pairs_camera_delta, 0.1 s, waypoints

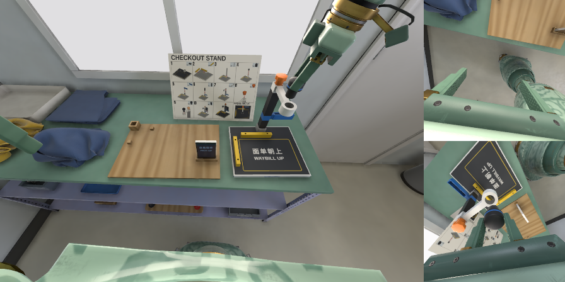R 220 -154 363, -18 53 83, -42 72 -55, 38. L -353 3 229, 0 61 79, 100 5 -4, 110. Base. Head 4 52. Camera 529, 0 -61 -79

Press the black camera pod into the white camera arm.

R: position x=+13 y=+8 z=+9 rotation rx=+0.0 ry=+2.3 rz=+3.9 grip=-38 | L: position x=+0 y=+0 z=+0 | base forward=+0 left=+0 turn_left=+0.0 | head pan=-0.6 tilt=+0.0
